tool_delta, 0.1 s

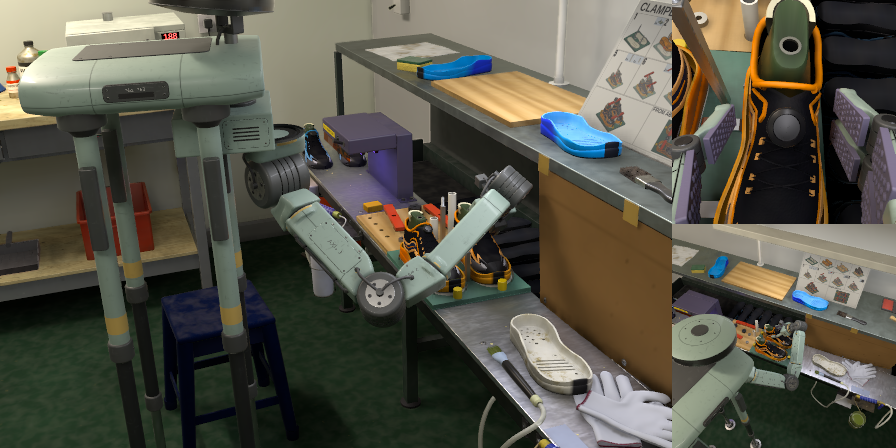R 296 761 1760, -16 68 71, 95 -8 29, 76. Base. Camera 859, -2 38 92, 100 5 0

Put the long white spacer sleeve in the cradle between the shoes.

R530501473496499496497
